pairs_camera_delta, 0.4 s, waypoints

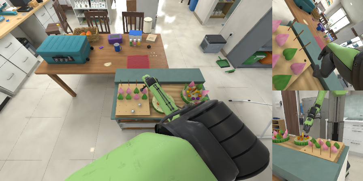R 96 -62 894, 23 35 91, -38 -82 42, 10, tips 17 29 107, 17 66 108, 6 44 74, -10 40 66. Base. Head -28 58. Camera 896, 0 -53 -85

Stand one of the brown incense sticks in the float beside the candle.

position x=-90 y=-52 z=+47 rotation rx=-0.2 ry=-5.4 rz=+0.4 grip=-3 thumb thumb_x=+1 thumb_y=+2 thumb_z=-1 index index_x=+1 index_y=-2 index_z=-1 middle middle_x=+0 middle_y=+0 middle_z=-1 ring ring_x=+0 ring_y=+0 ring_z=+0 | base forward=+0 left=+0 turn_left=+0.0
